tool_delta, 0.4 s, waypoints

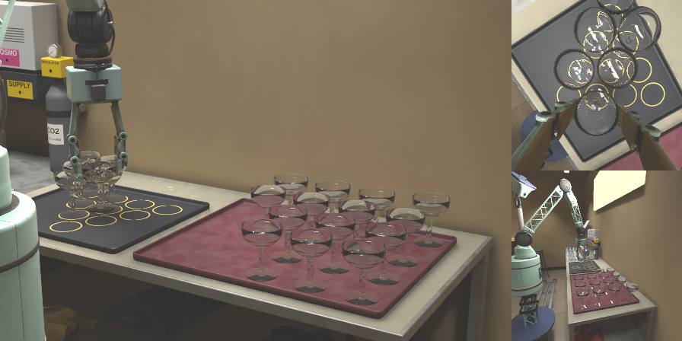R -376 534 1939, 1 100 -2, 94 -1 35, 81. Base. Camera 1459, 0 27 96, 100 -1 0

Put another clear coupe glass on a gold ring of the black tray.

R504499504501502500491 B500500500
